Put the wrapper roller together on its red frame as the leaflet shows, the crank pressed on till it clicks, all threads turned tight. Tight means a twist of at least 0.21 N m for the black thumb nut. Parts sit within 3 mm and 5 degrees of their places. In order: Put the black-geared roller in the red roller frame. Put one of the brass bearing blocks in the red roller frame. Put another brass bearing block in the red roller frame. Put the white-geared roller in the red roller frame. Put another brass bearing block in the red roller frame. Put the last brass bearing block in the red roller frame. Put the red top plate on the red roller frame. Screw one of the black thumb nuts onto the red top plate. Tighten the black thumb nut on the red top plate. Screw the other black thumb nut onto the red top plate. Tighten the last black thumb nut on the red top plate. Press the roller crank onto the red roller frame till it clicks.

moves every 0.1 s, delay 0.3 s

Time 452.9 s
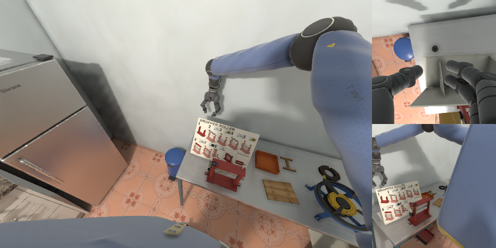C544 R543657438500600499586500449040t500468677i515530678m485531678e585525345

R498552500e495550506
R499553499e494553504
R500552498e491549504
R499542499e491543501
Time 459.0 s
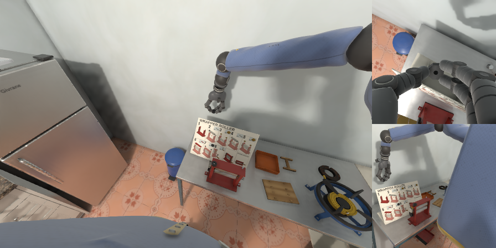C544 R548637426500597522600499503017t500480675i515519677m485521678e613515333

R515509447511496497500
R516510448508496497500
R516510449504496496500
R516510449500497495500i500483494
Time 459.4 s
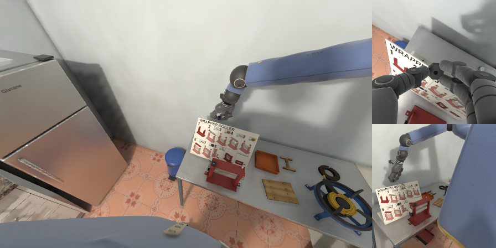C544 R555637405502590544599493509017t500480676i515519677m485521678e634511319

R515509450496497495500t500524489i500481492m500480492e517497483
R515509451492496496500t500527487i500478491m500477491e513495484
R516509451489496496500t500530485i500476490m500475490e515495483
R516509451486496497500e514496483
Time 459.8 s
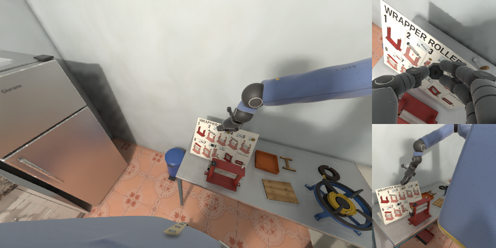C544 R562641383504587549598487514017t500480676i515519677m485521678e646512309

R516509452483496498500e513497484
R515508455481496499500e513499485
R514508458480496500500e511500487
R514509460480496501500
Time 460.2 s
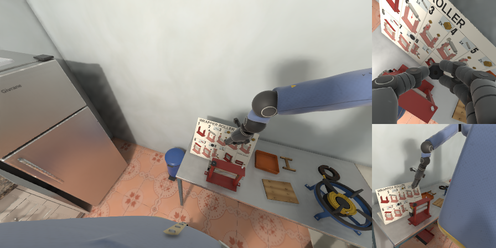C544 R570646361506594535596486523017t500480676i515519677m485520678e652509302

R513509463481497502500
R510510470486498502500
R507511477492499501500
R504508486t500526487i500479491m500478491
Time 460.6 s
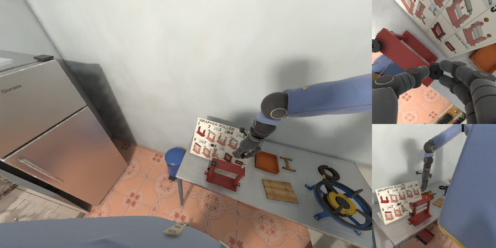C544 R577650342503600509595494532017t500480676i515519677m485520678e657509296

Rt500521491i500483493m500482493
hold
hold
hold
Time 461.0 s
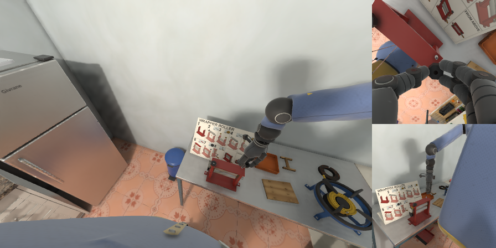C544 R580655334501600499594499533017t500480676i515519677m485520678e660513293

hold
R499500499
R499502500
R498503502
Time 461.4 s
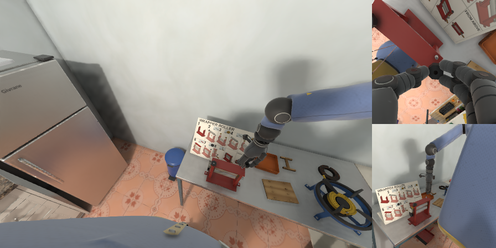C544 R580655334502600499594499533017t500480676i515519677m485520678e660513293

R498503502499500500500
R498503502
R498503502500500501500
R499503502
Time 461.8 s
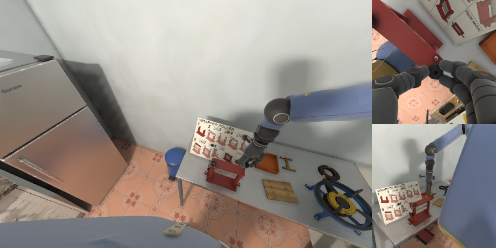C544 R580656334502600498594499533017t500480676i515519677m485520678e660514294

R499503501
R498504501
R498504502499499501500
R498503502
